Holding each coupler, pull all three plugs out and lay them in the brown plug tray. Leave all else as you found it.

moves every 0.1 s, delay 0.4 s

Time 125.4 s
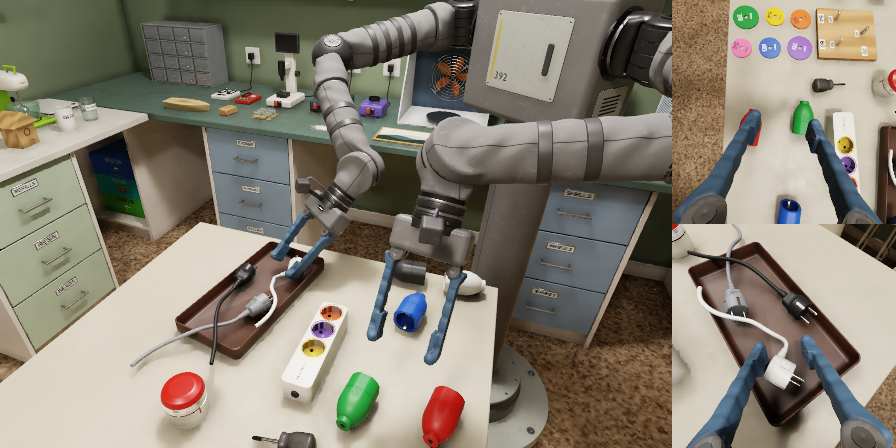C532 R474638431438573470445487582048e499549520 L522610349476587458413500549065e618538360

R504452538
R501460536
R500470529
R500482519
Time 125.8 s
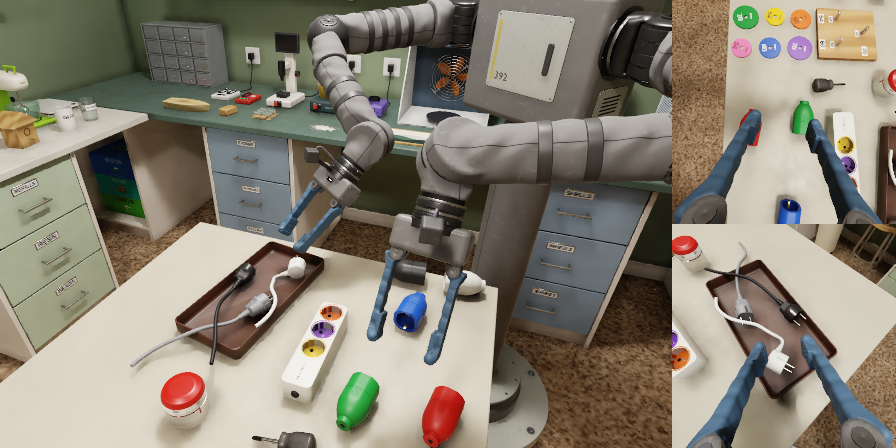C532 R478625435438573470445487582048e496539525 L522610349476587458413500549065e618538360

hold
hold
hold
R500499501
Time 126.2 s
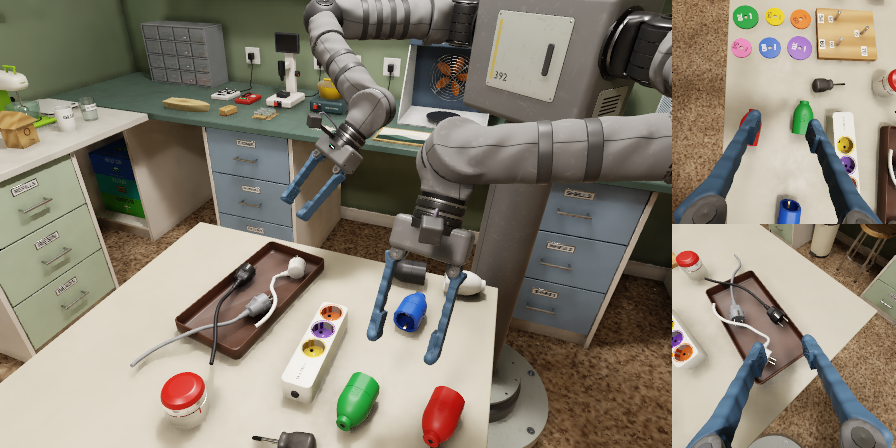C532 R479612445438572470445487582051e493531537 L522610349476587458413500549065e618538360

hold
hold
R500500500
hold
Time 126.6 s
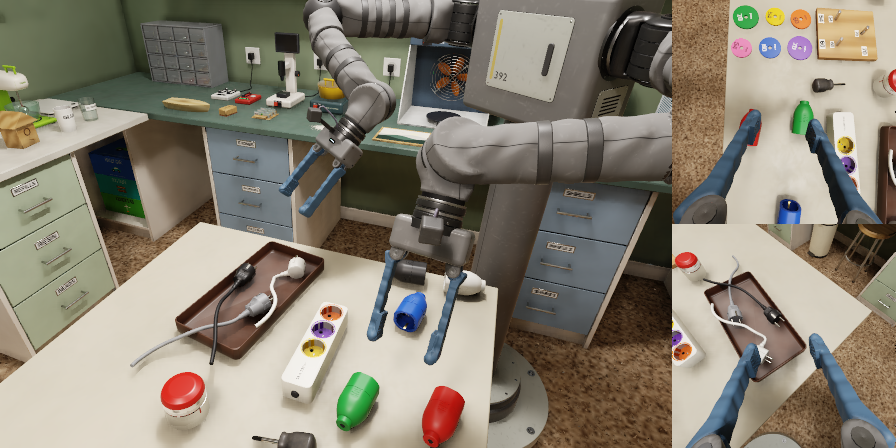C532 R479610448438573470445487582070e493529539 L522610349476587458413500549065e618538360

hold
hold
hold
hold
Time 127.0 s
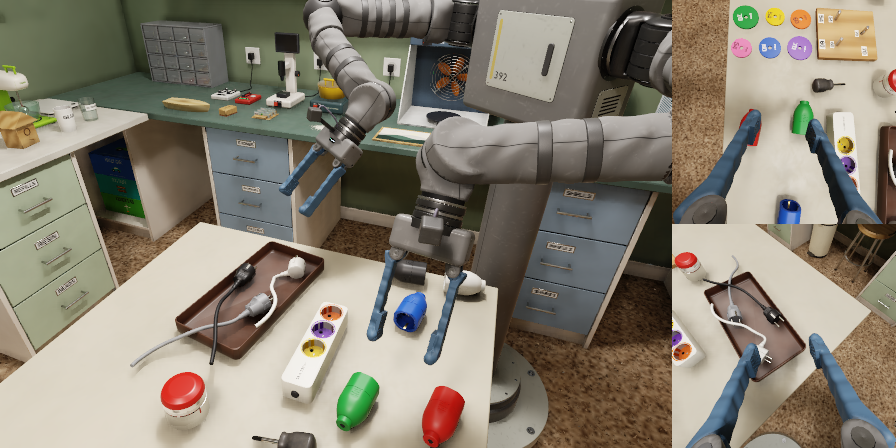C532 R479610448438573470445487583070e493529539 L522610349476587458413500549065e618538360

hold
hold
hold
hold
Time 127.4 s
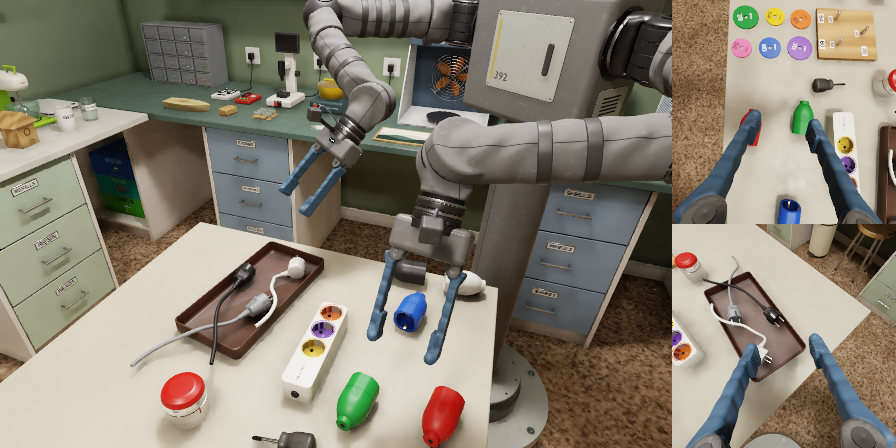C532 R479610448438573470445487583070e493529539 L522610349476587458413500549065e618538360

done
